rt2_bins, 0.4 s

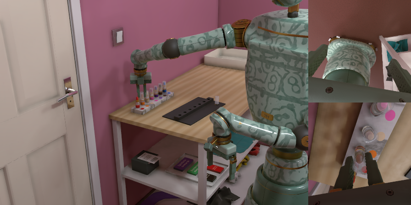R 294 -723 84, -4 -5 -100, -83 56 1, 21. L 385 -5 17, 0 0 -100, 0 -100 0, 110. Base. Camera 1239 897 801, -49 -78 -38, -84 55 -4

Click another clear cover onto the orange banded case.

0 128 127 121 138 122 128 254 128 128 128 128 128 128 0 128 128 128
